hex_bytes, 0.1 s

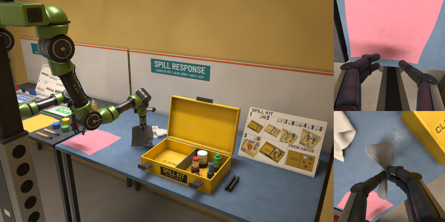R -157 769 1633, 0 100 0, 23 0 -97, 0, tips 0 -11 144, 12 3 146, -12 3 146. L -555 809 1666, 0 100 0, 84 0 -54, 40, tips 0 29 145, 12 -28 146, -12 -28 147. Base. Camera 1736, 0 38 93, 100 1 0

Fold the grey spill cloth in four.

8107A97D880B7FC8C2FFF800800800800800800800800800800800800800800800AEA800800800800800800800800800800800800
